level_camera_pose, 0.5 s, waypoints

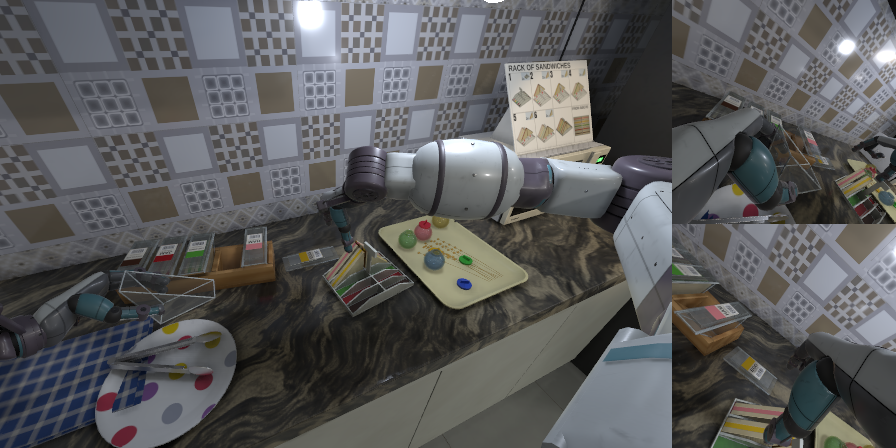R 5 436 587, 6 100 7, -43 -3 90, 68, tips 21 0 153, 21 120 155, 9 55 93. L -371 442 375, 84 44 32, 37 -2 -93, 52, tips 21 -23 153, 30 -95 155, 5 -96 154. Base. Head -34 35. Camera 596, 0 57 82, 100 0 0
R501609397506600507457497590068t500500500i500500500m500500500 L407611344584544532537498407052t500500500i500500500m500500500 B500500500 E500500

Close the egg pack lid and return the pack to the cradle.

R487623416501600501465500594040t502520487i500480493 L407611344584544532537498407038t503462489i499526494m500512497
